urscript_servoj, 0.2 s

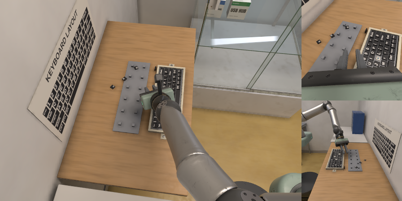R joints -19 61 -59 106 129 6 113, 582 -358 910, 34 -72 -60, -90 -43 0, 20. Torso joints 520. Base. Camera 514 108 1652, 7 -49 -87, -99 -13 -1
servoj([-0.3290, 1.0663, -1.0271, 1.8490, 2.2497, 0.1052, 1.9705])
rq_move(209)
set_torso([0.520])
set_base([0.000, 0.000, 0.0000])

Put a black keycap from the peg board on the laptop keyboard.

servoj([-0.2529, 1.0900, -1.0309, 1.7694, 2.1985, 0.2446, 1.9135])
